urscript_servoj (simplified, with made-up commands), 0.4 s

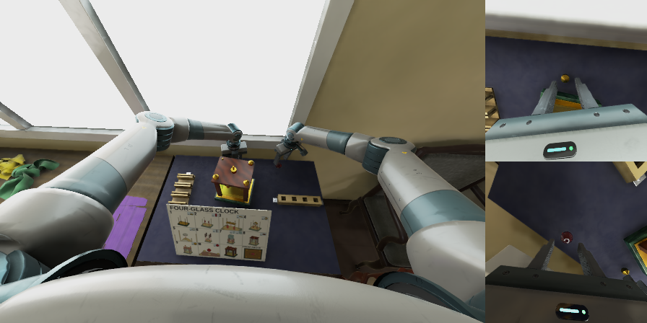R joints 66 25 -97 65 -106 58 12, 710 -181 855, 12 8 -99, -54 84 0, 60. L joints 71 12 -112 61 85 -58 -112, 667 84 843, 0 0 -100, 24 -97 0, 46. Torso joints 915. Base. Camera 131 4 1630, 58 4 -81, 7 -100 0
right: servoj([1.1434, 0.4325, -1.6860, 1.1296, -1.8535, 1.0051, 0.2153])
right: rq_move(135)
left: servoj([1.2458, 0.2084, -1.9624, 1.0708, 1.4837, -1.0198, -1.9518])
left: rq_move(163)
set_torso([0.915])
set_base([0.000, 0.000, 0.0000])

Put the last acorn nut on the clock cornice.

right: servoj([1.1440, 0.4303, -1.6860, 1.1296, -1.8542, 1.0063, 0.2179])
left: servoj([1.2373, 0.2062, -1.9616, 1.0569, 1.4832, -1.0150, -1.9613])
set_base([0.000, 0.000, 0.0002])
